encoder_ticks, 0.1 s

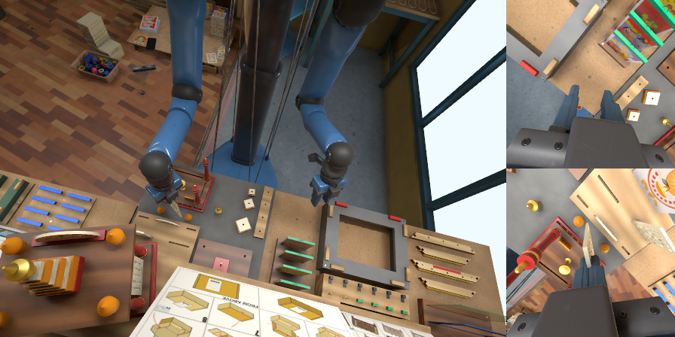R joints -6 13 96 1 -107 -51, 515 -169 992, 3 1 -100, 84 -54 2, 4. L joints 16 -7 127 -4 -105 13, 403 323 1034, 22 13 -97, 50 -86 0, 35. Torso joints 828. Base. Camera 764 65 1822, -47 1 -89, -22 97 13
1982,2198,3136,2055,829,1465,4,2230,1963,3487,2006,857,2193,35,828,0,0,2048

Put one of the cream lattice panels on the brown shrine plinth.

2001,2145,3215,2052,804,1547,0,2230,1962,3488,2006,857,2193,35,829,0,0,2048
